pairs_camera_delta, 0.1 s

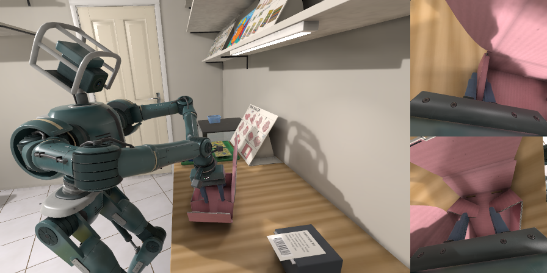R 32 216 723, 23 88 41, -97 17 18, 47. L 80 204 914, 62 76 17, -11 30 -95, 9. Base. Camera 500, -5 -95 -30

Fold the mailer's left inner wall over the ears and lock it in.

R: position x=-3 y=+16 z=+1 rotation rx=-1.1 ry=-0.9 rz=+1.7 grip=+2 | L: position x=+4 y=+22 z=+10 rotation rx=+0.2 ry=-0.6 rz=+0.1 grip=-3
